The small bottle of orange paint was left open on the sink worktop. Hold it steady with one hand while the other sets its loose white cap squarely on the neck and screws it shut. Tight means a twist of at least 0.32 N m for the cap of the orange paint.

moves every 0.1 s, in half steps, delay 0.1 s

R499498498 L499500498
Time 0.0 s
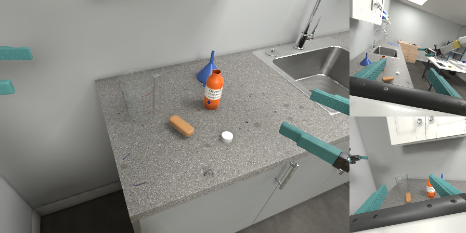C545 R562572333432507573572489568110e551515240 L431558344598507519519497402110e400502270

R498500501 L502502499499500503500
R498504505 L510506503498500505500
R497508514497498499500 L524516508496502512500
R496514523495496498500 L539528513493504520500
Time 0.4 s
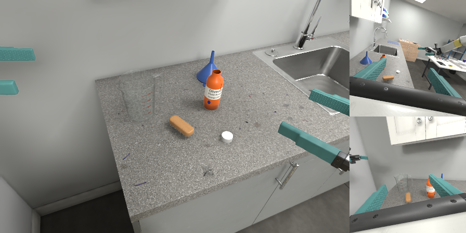C545 R562573334432507573572489568110e551516241 L432559345598510519519496402110e400501270

R496520534494496496500 L552538518489502528500
R494524541494498496500 L564544522489502532500
R496526545492496497500 L573548523490500534500
R497530548492496497500 L576552524490500536500
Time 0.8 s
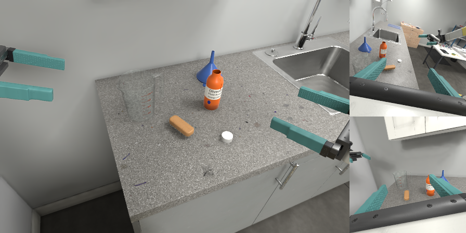C545 R561578342430512571570490571110e554518245 L445568350594532514518492402110e404500269

R498530550492496495500 L580552525490498536500
R498530550492496495500 L583552526492496535500
R498528550493496494500 L582550524493496533500
R499530552493498494500 L584548523495496532500
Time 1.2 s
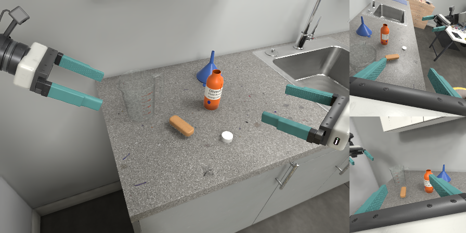C545 R561585354428519567567493574110e557524253 L464580356582556512521491403110e407500269

R496530551492498497500 L583548521497494531500
R498530550492498497500 L583548521498492529468
R499530552493496494500 L583548521499492526500
R497530553493496494500 L583548521499492526500
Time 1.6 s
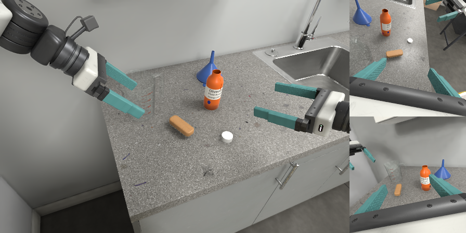C545 R561591366427525564565495576110e560530262 L482591361567573513527493404110e408501276

R496530551494498496500 L584546517501492523500
R495528549494498496500 L581544516501494519500
R493528548494498496500 L577544515500494517500
R491528549496498495500 L575544516502492516500
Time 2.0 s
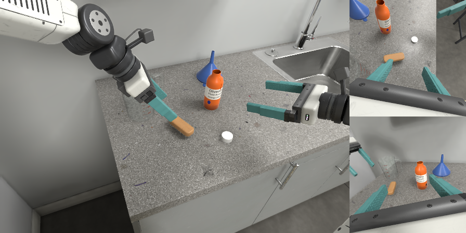C545 R560598377426531560562496578110e561538272 L501601365553583516532498405078e414505290

R488530552496498495500 L579544514502492516500
R486532553494498496500 L583546515501492514500
R482534554494498496500 L583550515501492513500
R479534556494496496500 L582552513501492508500
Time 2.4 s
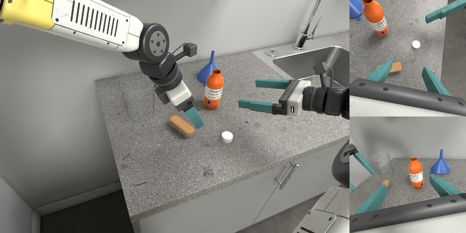C545 R558606389426535557561498580110e561547282 L519612369542589519537502407078e431510301

R474534555 L579552510500494506500
R471532552497498497500 L572550508497494503500e590540521
R472528543497498497500 L560542507e575536516
R473522534 L546534503497498499500e552534518
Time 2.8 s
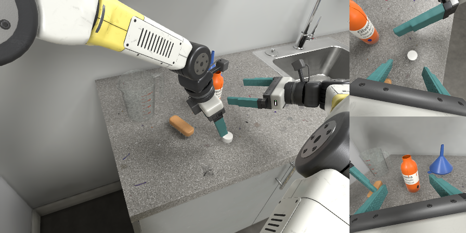C545 R553613401425539554558499581110e558559292 L537623371537591519541502409078e450518307

R477516524499500498500 L529524504497498497500
R482508515499500498500 L518516502
R490506508 L507506502
R496500501 L501502497
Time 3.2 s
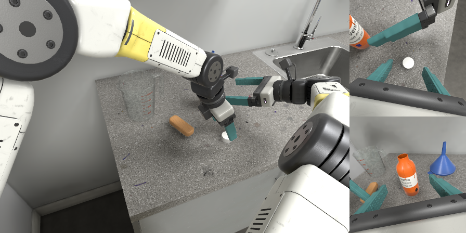C545 R549617406425540553558500582110e556564297 L543628372538591518542500409078e458523309

hold
hold
hold
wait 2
R494496496 L495496498
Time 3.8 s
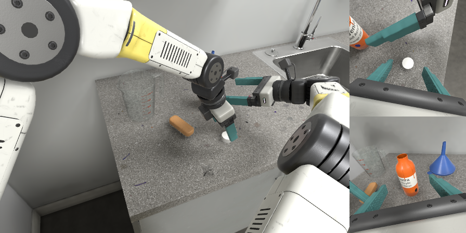C545 R549617407426540553558500581110e556564298 L543628372538591518542500409078e458523310

hold
hold
hold
R491504504500500500492 L503504501500500500492
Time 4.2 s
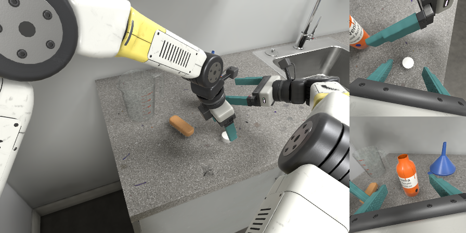C545 R549617406426540553558500581110e556564297 L543628372538591518542500409078e458523309

R482510509 L510510503
R469516519 L514520503e528520506
R459522527 L517526504e531522507
R454524531500502500500 L513530501
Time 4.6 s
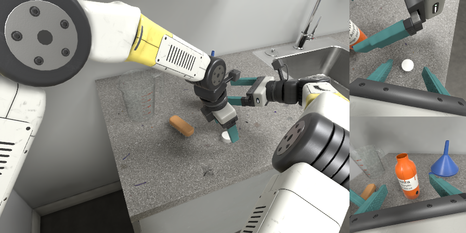C545 R544620410425540553558500582103e554565299 L546632373538591518542500409072e461525310

R453524529500502500492 L507530502499500498492
R458518525 L503526501
R467516521500500500492 L500520500500500500493
R475510514 L499514498
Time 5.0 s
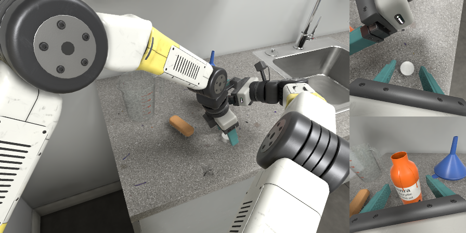C545 R536625416426540554559500581086e550569303 L548638374539591517542500409055e464529312

R485504506500500500493 L499508498
R492500501
hold
hold
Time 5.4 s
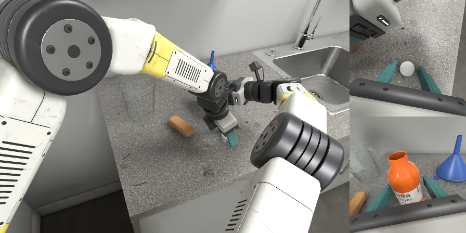C545 R533626418426540553558500581079e549571305 L548640374538591518542500409055e465530313

R499498496500500500492 L497498499500500500492
hold
R497498499502500499492
hold
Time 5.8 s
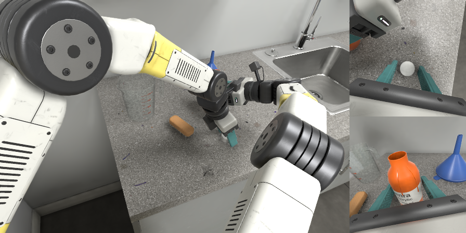C545 R533626418426540553558500581063e549571305 L548640374538591517542500409055e465530313

R497498497499502498492 L497498499500500500492
L497498499500500500492
R497498497500500500492 L497498499502500499492
L499498498502500499492
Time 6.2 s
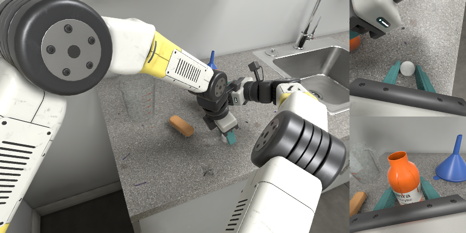C545 R533626418426541554559500581057e549570305 L548640374538591518542500409036e465530313

R497498497500500500492
L497498499500500500492
hold
L497498499500500500492
hold
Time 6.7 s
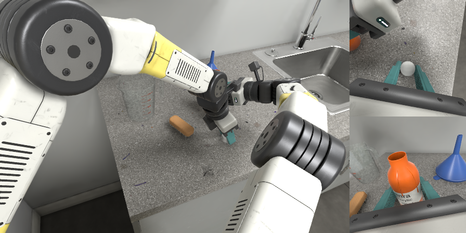C545 R533626418426541554559500581056e549570305 L548640374538591518542500409035e465530313

hold
R497496499 L492490497
R499492496 L486478492
R497488493 L477460490
R496484489500498500500 L470444488501500502500
R495482483500496500500 L464426490501498504500
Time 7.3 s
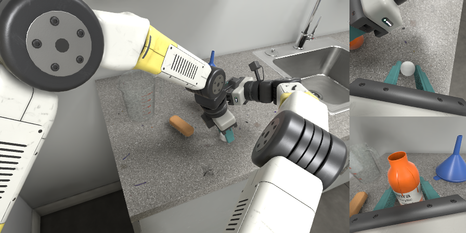C545 R533626418426541554559500581056e549569304 L545636373538591518542500409035e463526311

R494482474500496500500 L465418492501498504500
R492484462500494500500 L467412493500500504500
R491486454499492498500 L470410499500500506500
R491488443499488498500 L474410506502500506500
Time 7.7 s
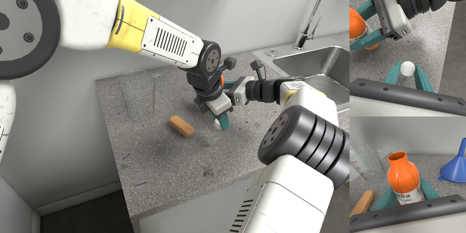C545 R532623413424541551556500583056e550563302 L538618371536591519542502409035e456517303

R489488433500486500500 L482410509502500506500
R487492422500484500500 L488414513502500506500e492496497
R484494416500484500500 L492422518502498506500
R484494420500484500500 L495442521502498506500
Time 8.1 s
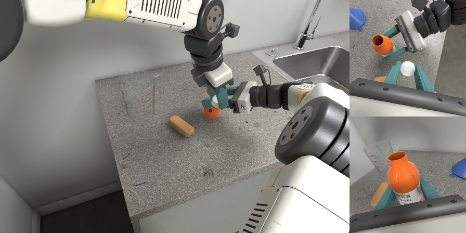C545 R530621399420541544548500588056e552555296 L534599373532593520542505409035e452513298

R487496428500486500500 L502464521502500506500
R489498444500488500500 L505490517502500506500
R492498462501492502500 L504510511504500505500
R494498479 L502518506
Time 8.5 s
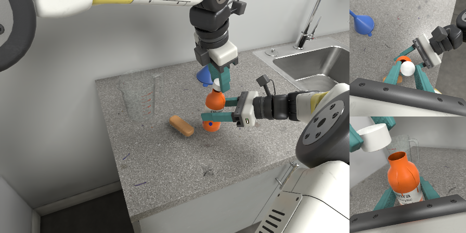C545 R528621384416541536539500592056e554547289 L535591378528594522542508410035e455515300

R496498491500498500500 L500512500
L497506499
hold
hold
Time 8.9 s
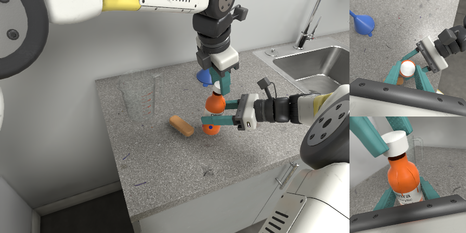C545 R527621381415540534537500593056e554547289 L535594379526594523542510410035e456516300

hold
L499504496
L496510495501500502500
L496510495
L497506497
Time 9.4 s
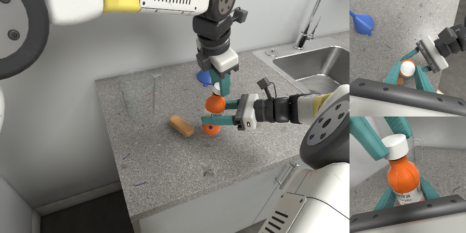C545 R527621381415540534537500593056e554547289 L535595379526594523542511410035e456516300

L497504499
L496502500
L492500501
L490500502
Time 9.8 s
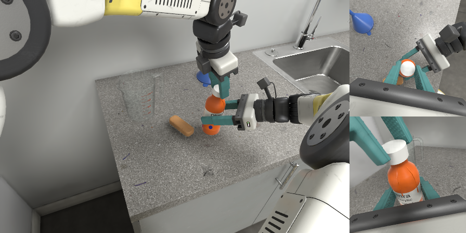C545 R527621381415540534537500593056e554547289 L535596378526594523542511410035e456516300

L494502500496500495500
L496502500494498490500
L496502500495500487500
L495502498498500488500
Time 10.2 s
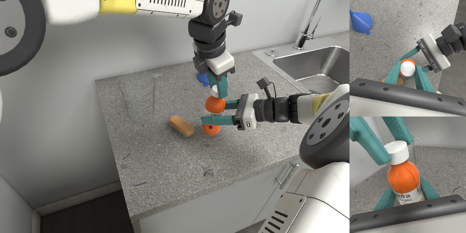C545 R527621381415541534537500593056e554547289 L534597379529593521543507410035e454516301

L497502497496500489500
L499504496497500493500
L499506498499500496500
L499504498
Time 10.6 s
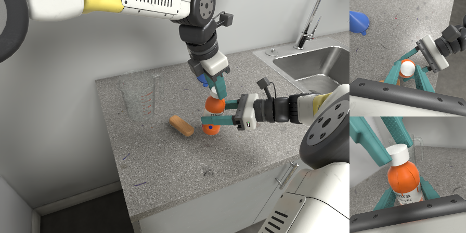C545 R527621381415541534537500593056e554547289 L534598379537591519543501410035e450515302

L499504496
hold
hold
L497500497500512500500
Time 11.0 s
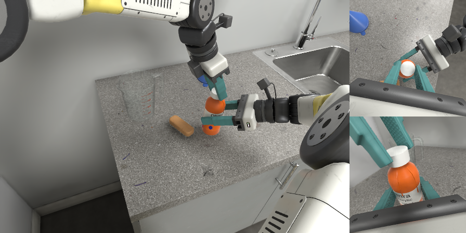C545 R527621381415540534537500593056e554547289 L534599379537591519543501410035e450515303

L499500496500528500500
L499502496498548501500
L499502496498568501500
L498502494498576501500
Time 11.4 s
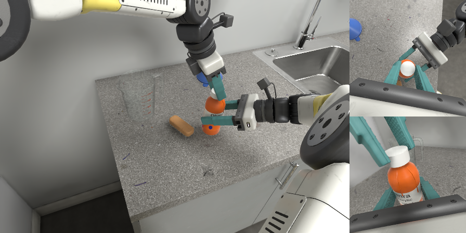C545 R527621381415540534538500593056e554547289 L534598379540591510524500403035e449517307

L498502494500574500500
L498502494500558500500
L498502494500538500517
L498502494500520500500
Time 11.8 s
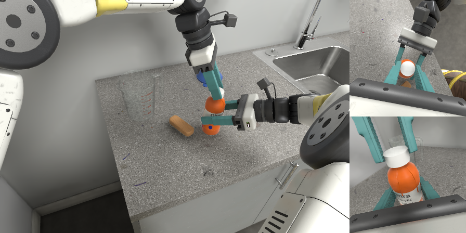C545 R527621381415540534538500593056e554547288 L534599378540591489473500404035e449527319

hold
hold
L497498499500498500500
L497498499501490504500
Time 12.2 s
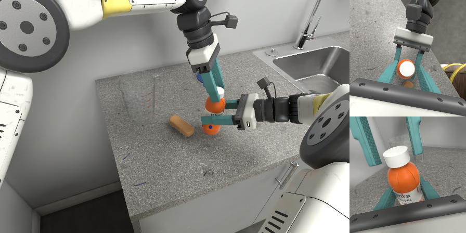C545 R527621381415540534537500593056e554547289 L534599378539591486465500406052e450529321

L497498499503480507500
L497500499504464516500
L496500500504450522500
L496498500502442527500
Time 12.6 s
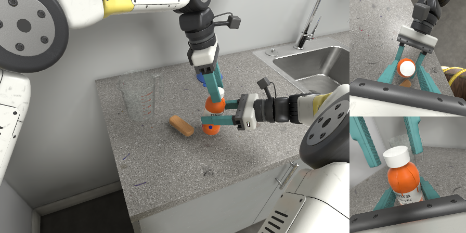C545 R527621381415540534537500593056e554547289 L534599378534594493480500402052e452526317

L494500500500440528500e554512483
L496502500498440527500
L493500498495442526500
L494500496493450522500
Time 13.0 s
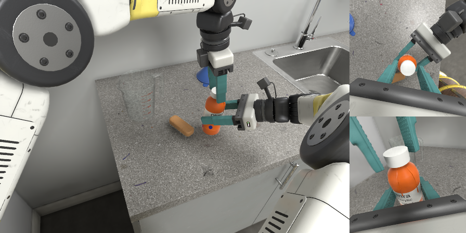C545 R527621381415540534537500593056e554547289 L534600379515599504525500403052e462527311

L494500496494460517500
L497498497495472510500
L497498497496484506492
hold
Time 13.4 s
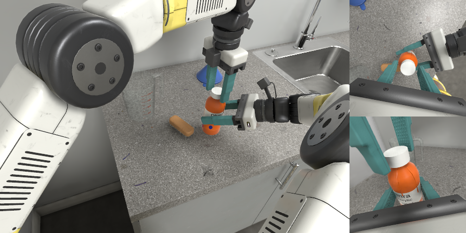C545 R527621381415540534537500593056e554547289 L533600378501600501553501415052e472534312

L497500499500498500500
hold
hold
L497498497500500500492
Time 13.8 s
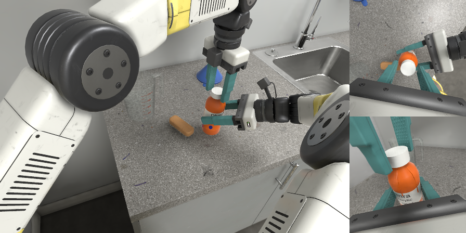C545 R527621381415540534537500593056e554547288 L533600378500600501556500417044e473535313

hold
L495498498500500500492
hold
L497498497500500500492
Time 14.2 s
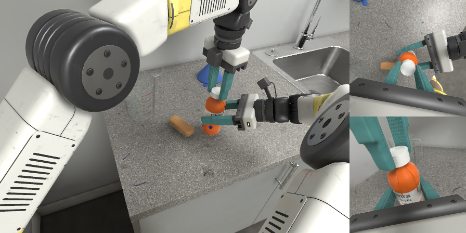C545 R527621381415540534537500593056e554547289 L533600378500600501556500417036e473535313

hold
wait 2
L496498500500512500500
L496500500500526500500
L496500500500548500500
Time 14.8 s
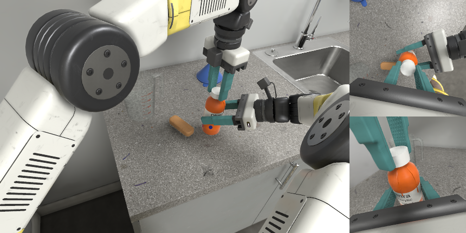C545 R527621381415540534537500593056e554547288 L533600378500600501553500415035e473535313

L495498498500568500500
L495498498500586500500
L497498499500598500500
L497500499498604501500
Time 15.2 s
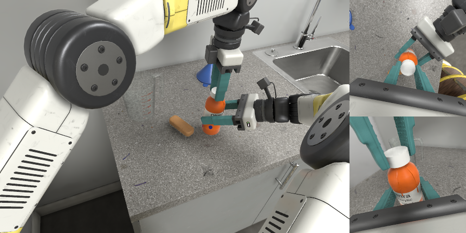C545 R527621381415540534537500593056e554547288 L533600378500600501507501400035e471535314

L497500499498604501500
L497500497500604500500
L497498497500604500500
L497498497500604500500
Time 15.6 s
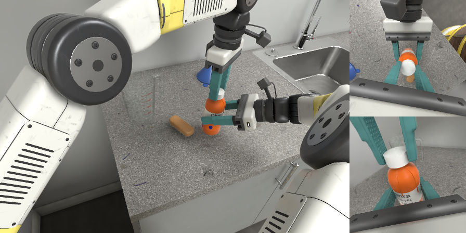C545 R527621381415540534537500593056e554547288 L533600379500600500434500425035e470536316

L497500497498604501500
L497498497499604503500
L497498497501604502500e495518519
L497498497498604501500
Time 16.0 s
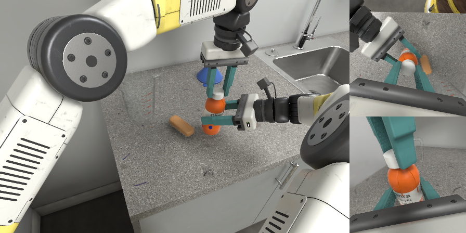C545 R527621381415540534537499593056e554547288 L533600379500600500400500494035e468537318

L495500498498604501500
L497500497500604500500
L496498495501604502500
L496498495499604503500
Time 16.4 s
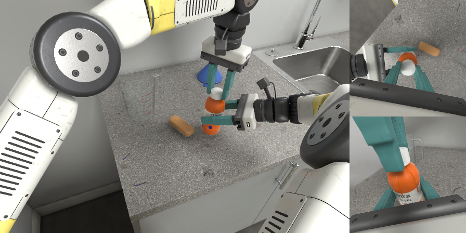C545 R527621381415540534537499593056e554547288 L534600379500600501425500566035e466539321

L497500497499604503500
L495500498500604500500
L494498496500604500500
L494498496501604502500
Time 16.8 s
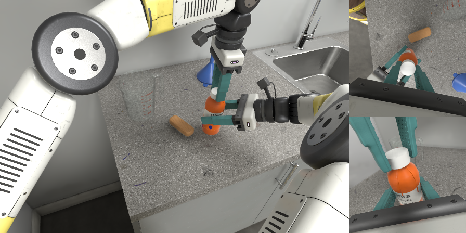C545 R527621381415540534537499593056e554547288 L534600378500600500495500600035e465540323

L497498497501604502500
L495500498499604503500
L495498498500604500500
L495498498500604500500e495518515
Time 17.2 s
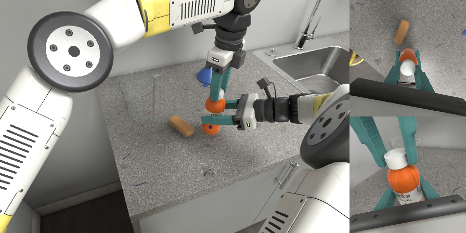C545 R527621381415540534537500593056e554547288 L534600378500600500567500574035e463541325

L495498498501604502500e499520515
L495498498501602502500
L495498498500600500500
L495498498500590500500
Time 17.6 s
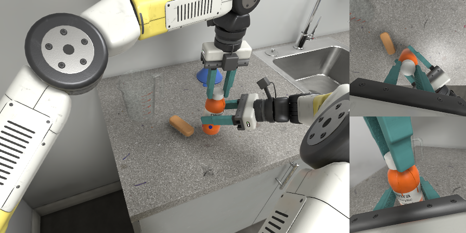C545 R527621381415540535538500593056e554547288 L533601378500600501600500505036e461543327

L497498497500582500500
L496498495498568501500
L495498498501554502500
L497498497501538502500
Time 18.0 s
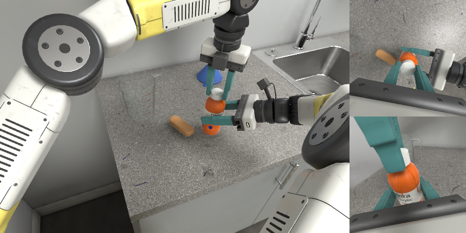C545 R527621381416541536539500592056e554546288 L533601378500600501587500450036e460544328

L497498499500524500500
L497498497500514500500
hold
hold
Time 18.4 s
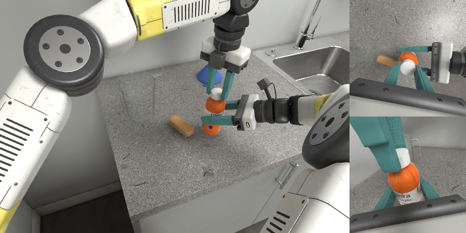C545 R527621381416541537540500592056e554546288 L533601378500600501577500437035e460544329

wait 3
L497500497
hold
R497496497500492500500
hold
hold
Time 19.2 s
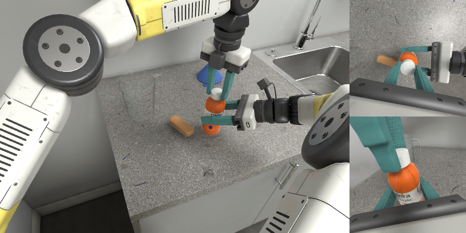C545 R527621381416540536539500592056e554546288 L533601378500600501577500437035e460544329

L496500495500508500519
hold
hold
hold
hold
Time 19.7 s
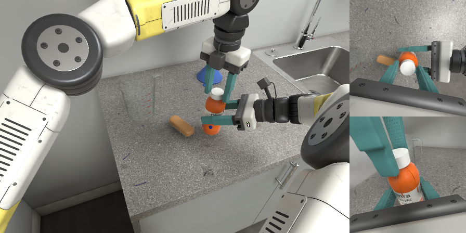C545 R527621381415540534537500593056e554547289 L533601378500600501576500435054e460544329

hold
L497498499500500500500
L497498499
hold
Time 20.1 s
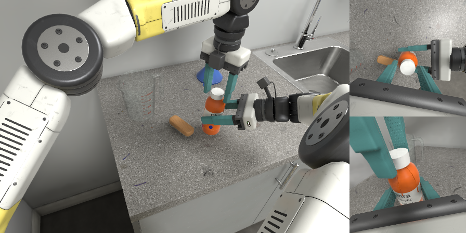C545 R527621381415540533537500593056e554547289 L533601378500600501575500434054e460544329

hold
L497488497
R499498498500502500500 L494476496
L488462492502496495500
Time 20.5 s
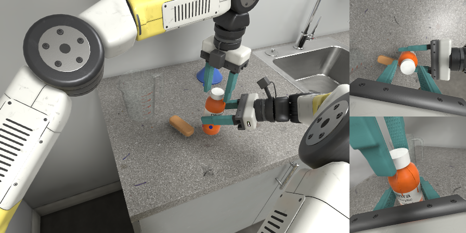C545 R527621381415540534537500593056e554547289 L533599378500600501575500434054e460544328

R500496504502502499500 L483450489505492490500
R499494526502506499500 L476452488508490486500
R504494550499510498500 L470462484509490484500e425456495
R507496568499512498500 L467470481508488482500
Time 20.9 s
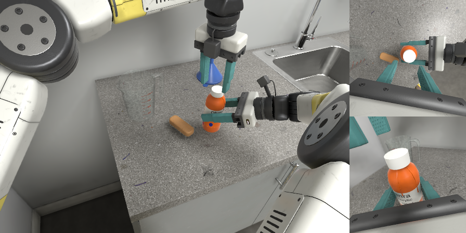C545 R528620385416540537540500592056e554548289 L529590376508600505579497439054e452536326

R510498580500516500500 L465476481507486480540
R511498584500518500500 L467480481507486480540
R512500579500518500500 L467484481506486483540
R510504571503516501500 L470490479506488483540
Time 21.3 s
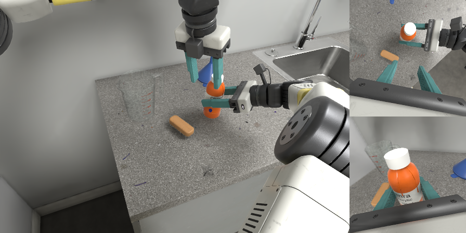C545 R531621403421541545550500587056e552556297 L523585372521597513584489447054e433525321

R509508563503514501500 L474494482504490483540
R508512548501510502500 L477494485503492486533
R505514535500508500500 L483496489503494490500
R504514520 L488498492502496493500
